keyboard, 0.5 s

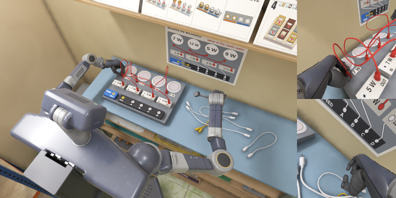R 263 1148 700, 0 100 0, 40 0 92, 6, tips 17 32 106, 18 62 108, 6 44 74, -10 41 66, -21 39 60. L -285 1145 956, 31 93 -20, -76 11 -64, 1, tips 14 -39 124, 24 -54 126, 5 -54 125, -10 -43 56, -22 -42 51. Base. Camera 1202, -8 83 55, 100 9 0

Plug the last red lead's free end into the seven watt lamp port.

L> f3 x1
